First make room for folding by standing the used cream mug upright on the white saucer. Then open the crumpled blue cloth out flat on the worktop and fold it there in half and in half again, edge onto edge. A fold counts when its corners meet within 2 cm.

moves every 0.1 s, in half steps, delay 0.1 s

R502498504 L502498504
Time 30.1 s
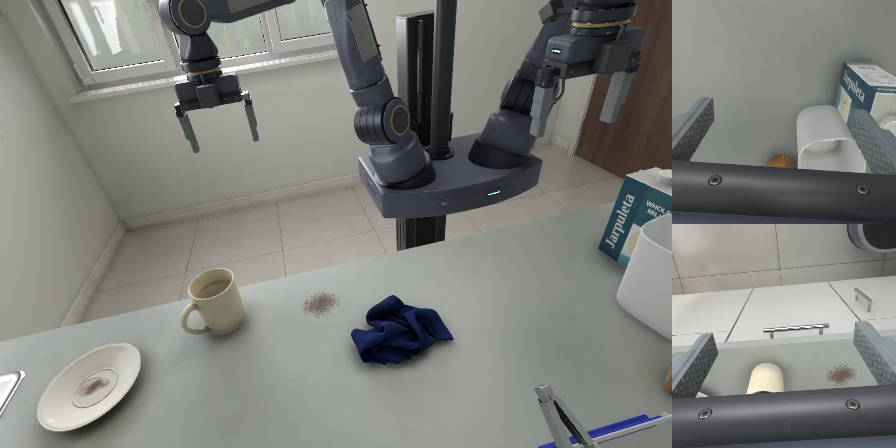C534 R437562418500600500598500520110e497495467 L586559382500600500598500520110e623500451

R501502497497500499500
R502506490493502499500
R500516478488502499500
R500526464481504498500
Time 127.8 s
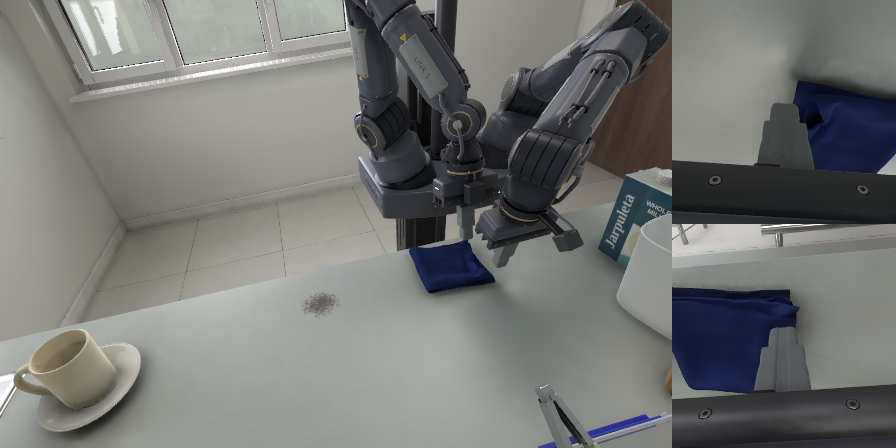C534 R553616392504598480598500520000e513497436 L561617371496598521403501477000e616536413

hold
L501498502
hold
R501500502
R502506499505500502500 L498506501
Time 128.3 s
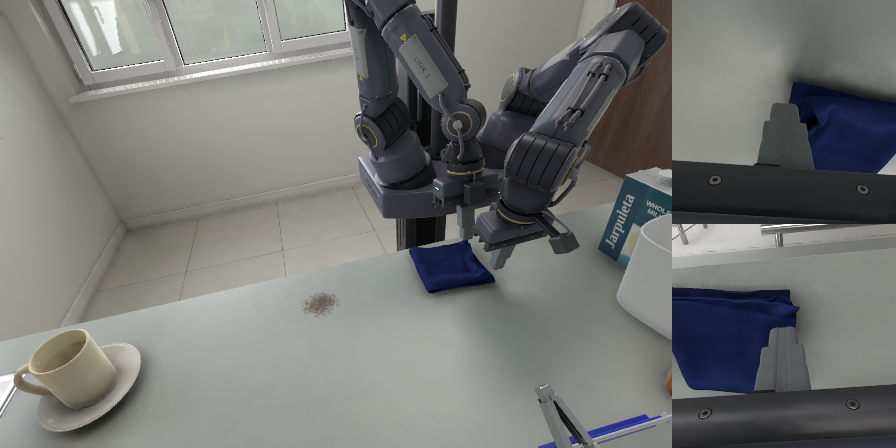C534 R553616392504598480598500520000e513497436 L561617372496598520403500477000e616536413

R503512496510500502500 L497514499
R504520494513500503500 L497522499
R502526495513500503500 L497524499
R501524497510500502500 L498524501
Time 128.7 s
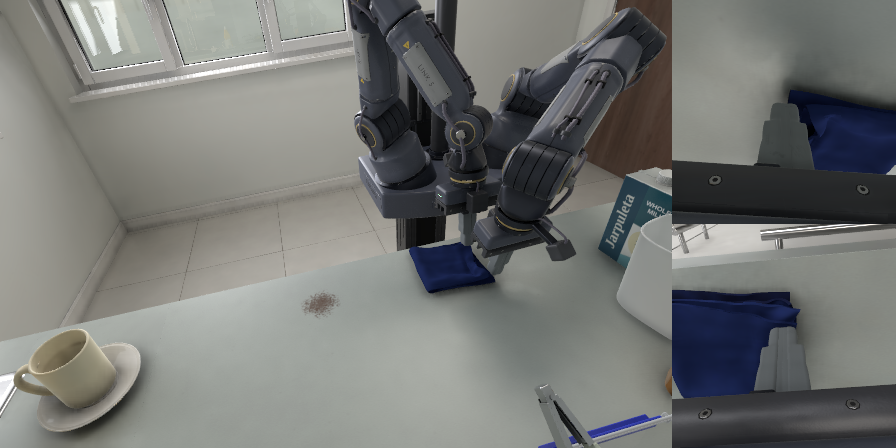C534 R553620390502599488598500520000e516500429 L560622371495598521403500477000e615538411

R500518500 L500518500
R500512504 L501508502
R499506507
R497504508
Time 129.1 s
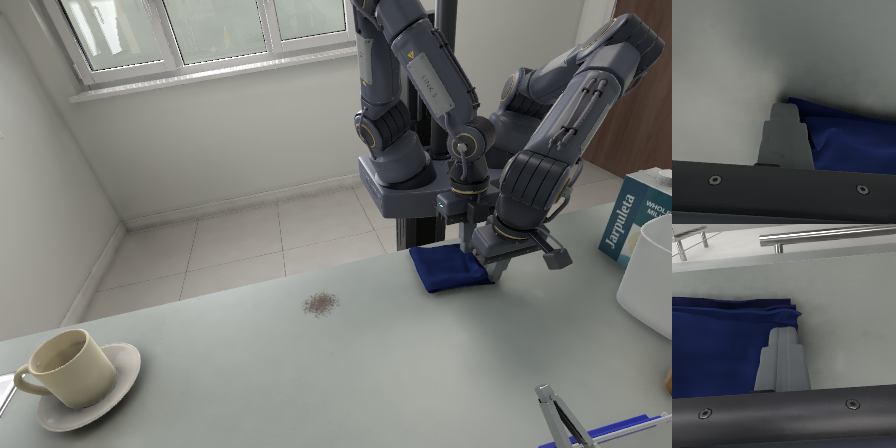C534 R553623390502599490598500520000e517501427 L560624371495598520403500477000e615539411

R496502511
R495502513
R495502513
R496502511
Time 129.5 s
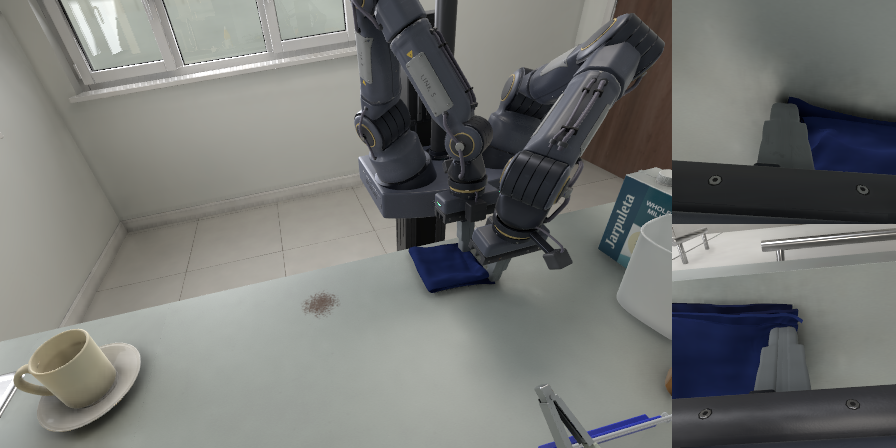C534 R553623392502599490598500520000e517501428 L560624371495598520403500477000e615539411

hold
R499502507
hold
hold
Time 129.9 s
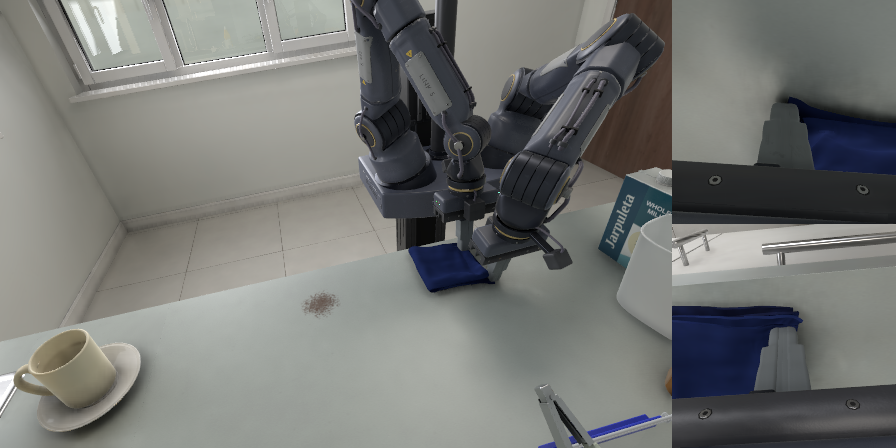C534 R553623393502599490598500520000e517501428 L560624371495598521403500477000e615539411

hold
L503490501
L503476501
L499460503
L493450504497500499500
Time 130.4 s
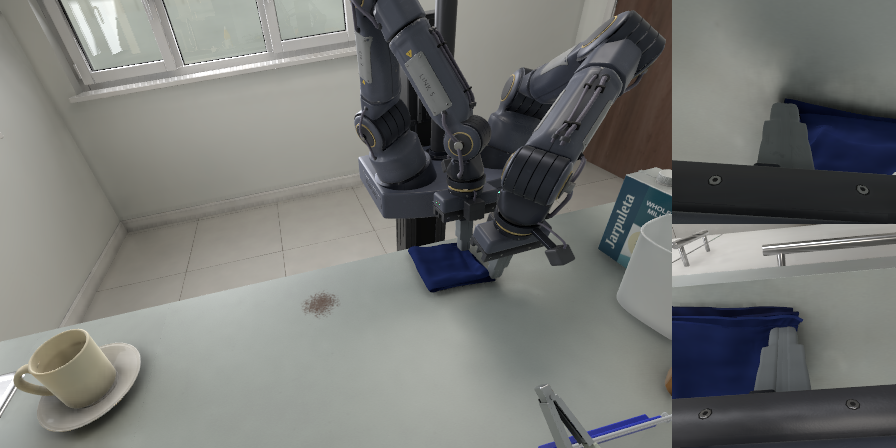C534 R553623393502599490598500520000e517501428 L560620371496598520403500477000e615537412

L472464503495500498500
L452482502495500498500
L442500500493500499500
L446508500492500497500
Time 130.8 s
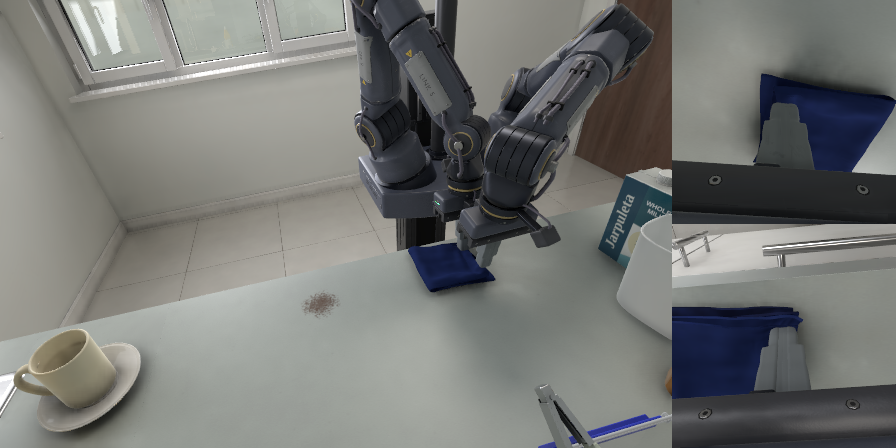C534 R553623393502599490598500520000e517501428 L551615371497599516403500477000e608536413

L467520501495500498500
L489528501
L510528502498500501500
L521518505
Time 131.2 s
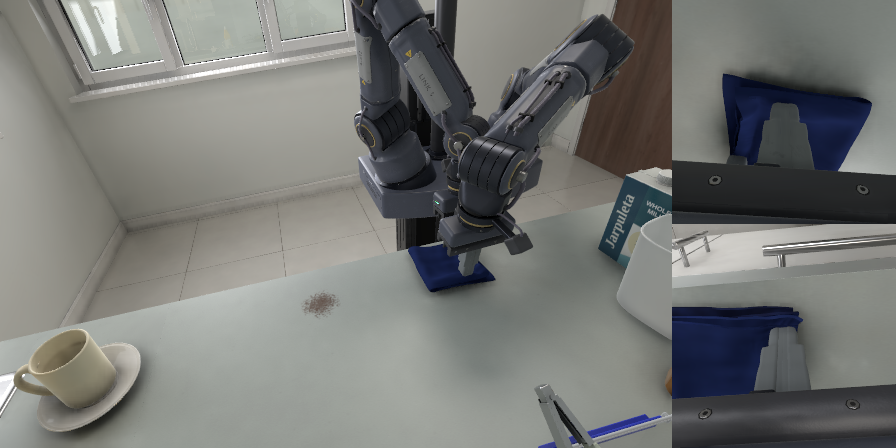C534 R553623393502599490598500520000e517501428 L547620371497599514403501477000e605539412

L530510505
L530506503
L529504504
L524504504
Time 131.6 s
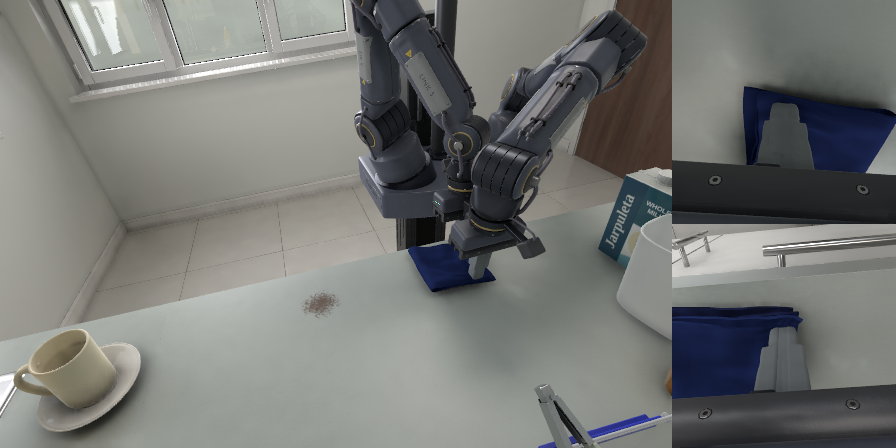C534 R553623393502599490598500520000e517501428 L553622371497599514403500477000e610537412

L520504504
L515504504
L510504502
hold
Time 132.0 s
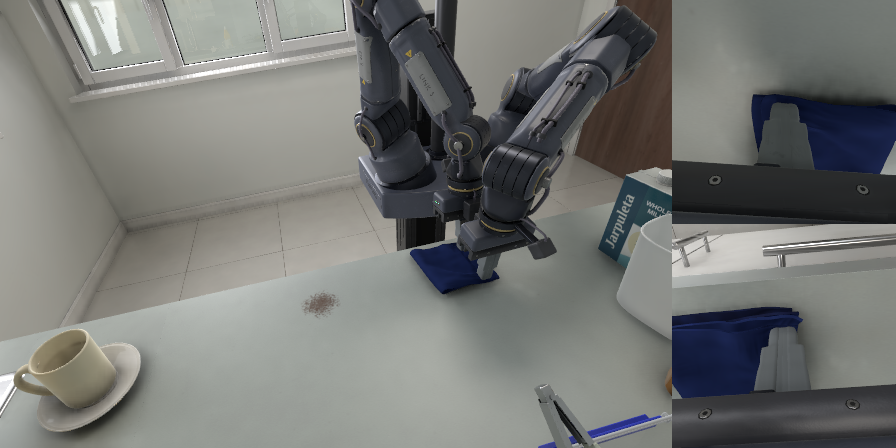C534 R553623393502599490598500520000e517501428 L556623371497599514403500477000e612536412

hold
hold
L501494502
L502486504
L502470504
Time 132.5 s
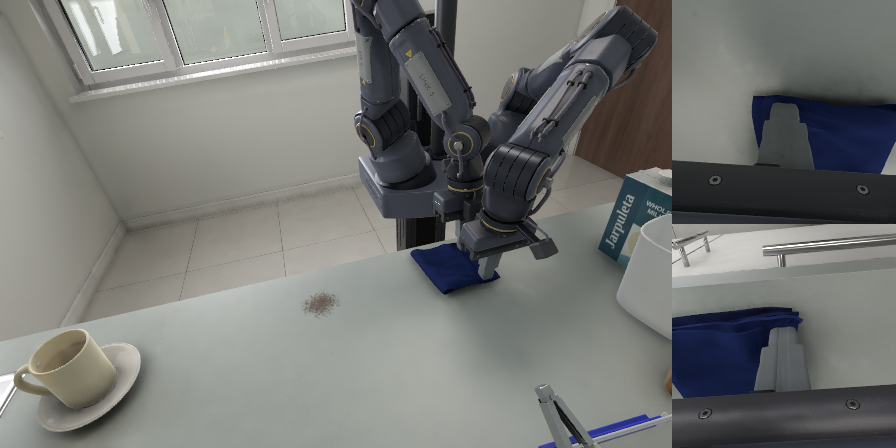C534 R553623393502599490598500520000e517501428 L556622371497599514403501477000e612536413

L502456504
L501456502
L501468502
hold
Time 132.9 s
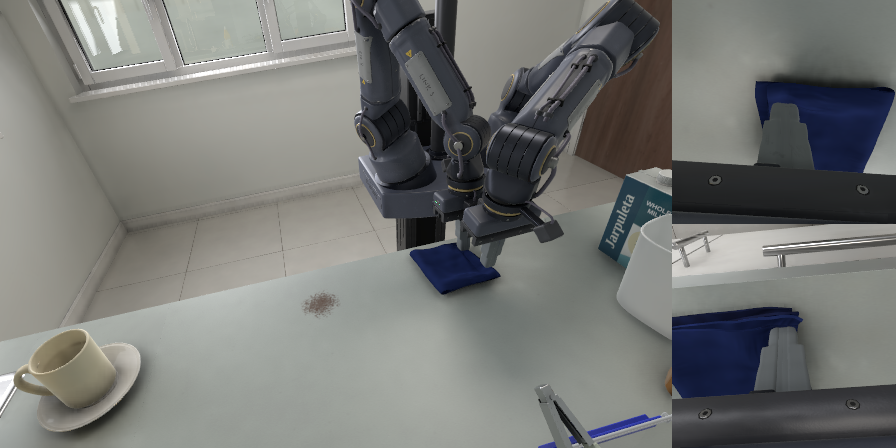C534 R553623393502599490598500520000e517501428 L557614372497599513403501477000e613533415

L501494502
hold
hold
R499496503 L505494502
R500490504 L513486500500500500514
